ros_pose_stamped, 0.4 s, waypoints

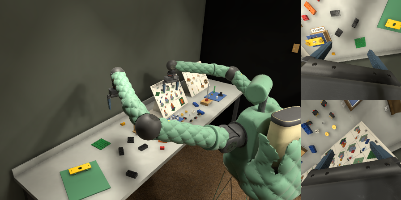R 798 154 239, 0 0 -100, 0 100 0, 110. L 563 694 319, 0 0 -100, 0 100 0, 110. Base. Camera -741 1174 1009, 80 -43 -43, -47 -88 2
right_pose: {position: {x: 0.7979, y: 0.1543, z: 0.2387}, orientation: {x: 0.000, y: -1.000, z: 0.000, w: 0.001}}
right_gripper: {position: 0.1100}
left_pose: {position: {x: 0.5635, y: 0.6938, z: 0.3190}, orientation: {x: 0.001, y: -1.000, z: -0.001, w: 0.001}}
left_gripper: {position: 0.1100}
base: {forward: 0.0000, left: 0.0000, turn_left: 0.000}

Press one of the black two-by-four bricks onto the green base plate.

right_pose: {position: {x: 0.7970, y: 0.1567, z: 0.2388}, orientation: {x: 0.000, y: -1.000, z: 0.001, w: 0.000}}
left_pose: {position: {x: 0.5626, y: 0.6961, z: 0.3180}, orientation: {x: 0.001, y: -1.000, z: 0.000, w: 0.000}}
base: {forward: -0.0085, left: 0.0357, turn_left: 0.040}
